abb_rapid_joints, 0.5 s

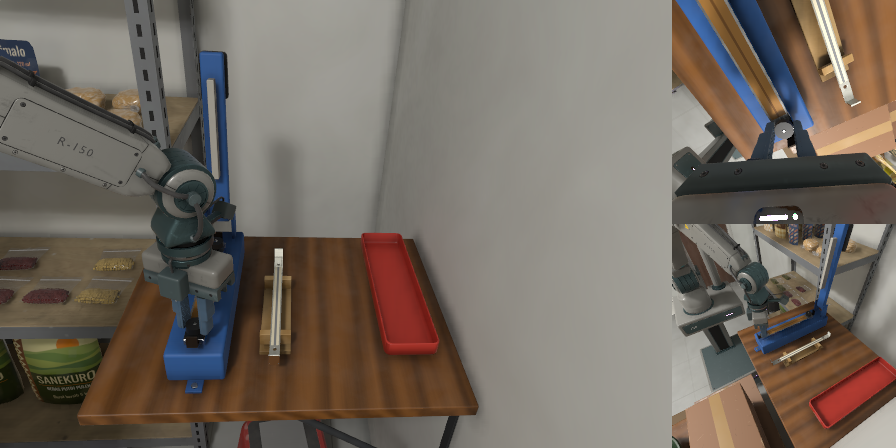R joints -10 26 18 102 -9 53 -35, 513 203 90, -1 0 -100, 92 -40 0, 26. Torso joints 469. Base. Camera 636 -306 575, 12 84 -53, 99 -10 7
MoveAbsJ [-10.4,26.2,17.7,102.2,-9.5,53.2,-34.5], vmax, fine, tool0;
g_MoveTo 26.0;
Set_torso [468.9];
Set_base [0.0,0.0,0.0];

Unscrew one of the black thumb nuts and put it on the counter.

MoveAbsJ [-0.1,28.1,31.5,102.7,-17.9,54.5,-88.7], vmax, fine, tool0;
g_MoveTo 17.1;
Set_base [-0.2,0.0,0.0];
